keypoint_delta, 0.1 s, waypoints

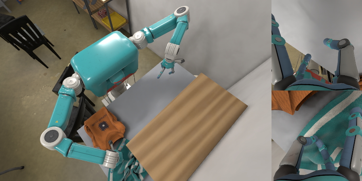R -173 919 -36, -1 100 0, 91 1 -40, 0, tips 0 -6 122, 86 0 116, 0 5 122, -86 0 116. L 172 808 532, 0 100 0, 68 0 -74, 45, tips 0 29 123, 96 0 109, 0 -29 123, -90 0 114. Base. Camera 949, -6 90 42, 100 7 0

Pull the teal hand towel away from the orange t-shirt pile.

R500503500500500501500500501t500502499i499500500m500497498r500500500 L500501500503499496497499503t500500500i500500500m500499500r496500496 B500500500
